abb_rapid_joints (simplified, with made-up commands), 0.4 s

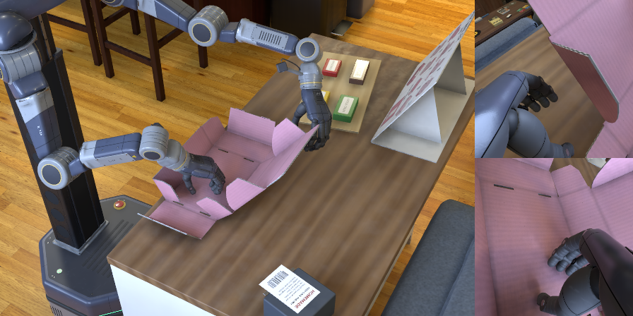R joints 23 30 -35 87 38 -79 -31, 529 -101 17, 0 0 -100, 66 75 0, 39, tips 15 19 124, 21 73 125, 4 74 125, -12 75 122, -28 77 109. L joints 4 80 4 4 38 -68 -38, 717 112 95, -22 -35 -91, -86 51 1, 61, tips 15 -9 124, 21 -85 125, 4 -85 125, -12 -85 122, -27 -87 109. Torso joints 605. Base. Camera 1286 -1171 1320, -38 63 -68, 87 48 -4
T_ROB_R: MoveAbsJ [22.9,30.5,-35.5,86.6,37.7,-79.5,-31.2], v10, fine, tool0;
T_ROB_R: g_MoveTo 38.8;
T_ROB_R: Set_thumb [14.8,19.3,124.2];
T_ROB_R: Set_index [20.8,72.6,124.9];
T_ROB_R: Set_middle [4.3,73.6,125.0];
T_ROB_R: Set_ring [-12.4,74.8,122.0];
T_ROB_R: Set_little [-27.5,77.2,109.1];
T_ROB_L: MoveAbsJ [4.2,79.5,3.6,4.2,38.1,-67.9,-37.6], v10, fine, tool0;
T_ROB_L: g_MoveTo 60.8;
T_ROB_L: Set_thumb [14.9,-9.1,124.2];
T_ROB_L: Set_index [21.3,-84.9,125.0];
T_ROB_L: Set_middle [4.3,-85.0,124.9];
T_ROB_L: Set_ring [-12.4,-85.0,121.5];
T_ROB_L: Set_little [-27.4,-87.0,109.4];
Set_torso [605.2];
Set_base [0.0,0.0,0.0];

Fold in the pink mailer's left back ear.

T_ROB_R: MoveAbsJ [22.7,30.0,-35.7,84.6,37.2,-78.5,-32.0], v30, fine, tool0;
T_ROB_R: g_MoveTo 41.8;
T_ROB_R: Set_thumb [14.8,19.3,124.3];
T_ROB_R: Set_index [20.9,76.5,125.7];
T_ROB_R: Set_middle [3.3,75.5,125.9];
T_ROB_R: Set_ring [-12.5,74.6,122.0];
T_ROB_R: Set_little [-27.1,77.2,109.1];
T_ROB_L: MoveAbsJ [3.9,80.2,3.5,2.6,38.1,-66.5,-38.1], v20, fine, tool0;
T_ROB_L: g_MoveTo 60.7;
T_ROB_L: Set_thumb [14.6,-8.5,124.2];
T_ROB_L: Set_index [21.1,-85.4,125.1];
T_ROB_L: Set_middle [4.3,-84.8,124.9];
T_ROB_L: Set_ring [-12.4,-85.2,121.5];
T_ROB_L: Set_little [-27.5,-86.7,108.8];
Set_torso [603.8];
Set_base [0.2,0.0,0.0];
